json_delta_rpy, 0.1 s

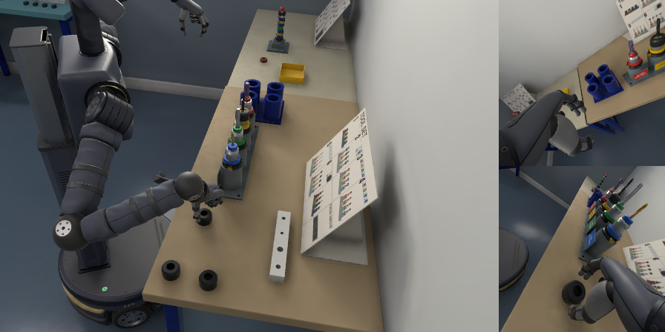R 290 -406 44, 0 0 -100, 64 76 0, 60, tips 15 9 124, 24 85 126, 7 84 126, -10 40 66, -21 39 60. L 420 300 303, 0 0 -100, -96 26 0, 46, tips 15 -16 124, 24 -77 125, 6 -78 125, -10 -40 66, -21 -39 59. Base. Camera 108 -1230 937, 28 71 -65, 95 -31 6

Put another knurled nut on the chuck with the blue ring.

{"right": {"position": {"x": 0.5, "y": -0.6, "z": -5.0}}, "left": {"grip": 0.49}}
